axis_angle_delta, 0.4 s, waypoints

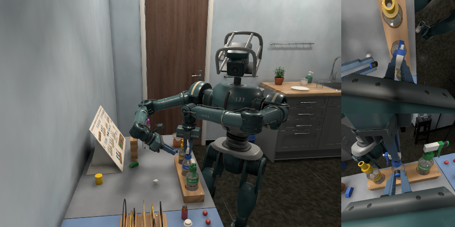R 393 -148 172, -57 59 -57, 71 70 1, 14. L 344 -91 179, 0 -1 -100, -39 92 -1, 15. Base. Camera 1259 517 753, -74 -58 -33, -62 79 1

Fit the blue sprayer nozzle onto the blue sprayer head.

right position: 0.0 0.0 0.0; gripper: 0.0
left position: -0.3 0.3 0.0; rotation: 0.01 0.01 1.00 40.7; gripper: 0.0
base: 0.0 0.0 0.0
